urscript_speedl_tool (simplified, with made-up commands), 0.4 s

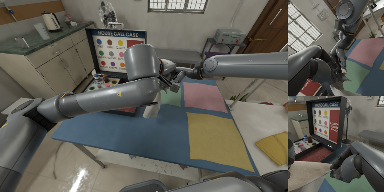R 129 354 434, -62 78 -13, -26 -4 96, 0, tips 15 36 124, 24 48 124, 6 48 125, -14 43 56. L 93 278 348, 14 95 27, -56 30 -77, 0, tips 16 -35 125, 24 -52 125, 6 -51 124, -14 -43 56. Base. Head -11 46. Camera 522, 0 72 70, 100 0 0

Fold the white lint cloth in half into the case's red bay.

right: speedl(in_tool([0.070, 0.013, -0.012, -0.09, -0.32, -0.39]), a=5)
right: rq_move(255)
right: set_thumb([0.000, 0.000, 0.000])
right: set_index([0.000, 0.000, 0.000])
right: set_middle([0.000, 0.000, 0.000])
right: set_ring([0.000, 0.000, 0.000])
left: speedl(in_tool([-0.020, 0.035, -0.026, -0.02, 0.04, 0.13]), a=5)
left: rq_move(255)
left: set_thumb([0.000, 0.000, 0.000])
left: set_index([0.000, 0.000, 0.000])
left: set_middle([0.000, 0.000, 0.000])
left: set_ring([0.000, 0.000, 0.000])
set_base([0.000, 0.000, 0.000])
set_head([0.00, 0.00])
